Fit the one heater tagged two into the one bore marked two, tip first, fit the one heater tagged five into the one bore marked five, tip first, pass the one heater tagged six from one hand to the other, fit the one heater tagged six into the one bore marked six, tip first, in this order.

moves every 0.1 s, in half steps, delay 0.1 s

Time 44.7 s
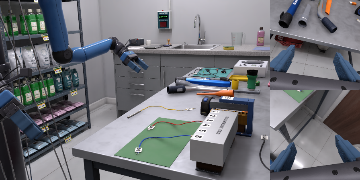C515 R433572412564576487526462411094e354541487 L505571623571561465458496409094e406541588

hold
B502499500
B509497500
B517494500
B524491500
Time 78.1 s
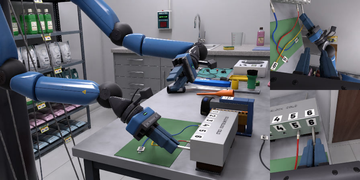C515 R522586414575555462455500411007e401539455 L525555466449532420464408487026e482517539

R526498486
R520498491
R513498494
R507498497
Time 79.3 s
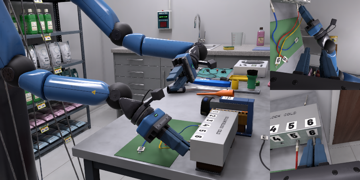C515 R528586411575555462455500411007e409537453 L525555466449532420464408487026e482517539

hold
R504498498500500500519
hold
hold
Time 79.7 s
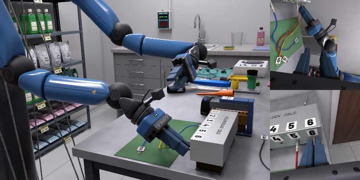C515 R528586411574555462455500411007e409537453 L525555466449532420464408487026e482517539

hold
hold
hold
R498498501
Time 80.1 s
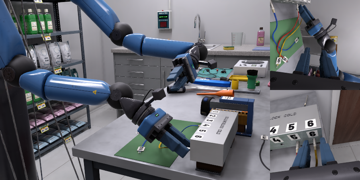C515 R529586410575555462455500411026e409536453 L526555466449532420464408487026e482517539

R490482507
R481464511
R477450517
R476444524
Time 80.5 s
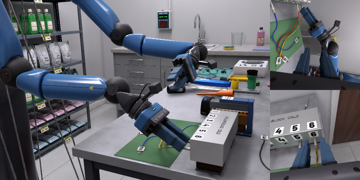C515 R526580412575555462455500411026e406538454 L525555466449532420464408487026e482517538

R479442541502500504500
R482444557504502505500
R488454554504502505500
R492468539
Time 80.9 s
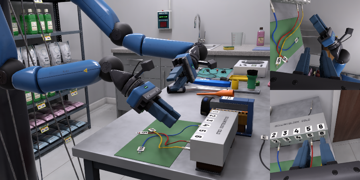C515 R522568422573557463454501411026e400539457 L525555466449532420464408487026e482517539

R497480521501500502500
hold
hold
R500500500
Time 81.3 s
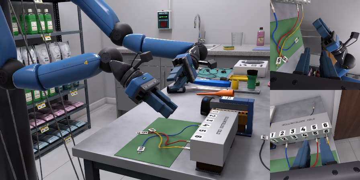C515 R521565426572559463454501411026e400539458 L525555466449532420464408487026e482517539

hold
hold
hold
hold
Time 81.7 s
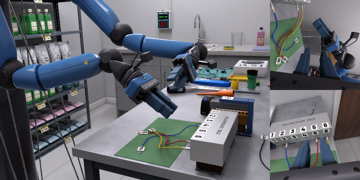C515 R521565426572559463454501411026e400539458 L525555466449532420464408487026e482517538

hold
hold
hold
hold
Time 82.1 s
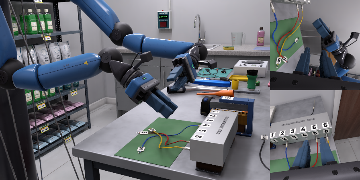C515 R521565426572559463454501411026e400539458 L525555466449532420464408487026e482517539

done
